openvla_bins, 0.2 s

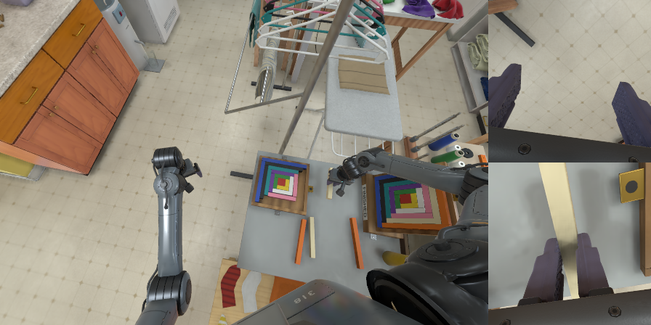R 432 99 927, 1 36 93, -97 -21 9, 18. L -229 65 764, 0 36 93, -91 38 -15, 94. Base. Camera 1864, 0 -36 -93

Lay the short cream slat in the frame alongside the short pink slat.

81 131 127 128 127 126 1 128 128 128 128 128 128 255 128 128 128
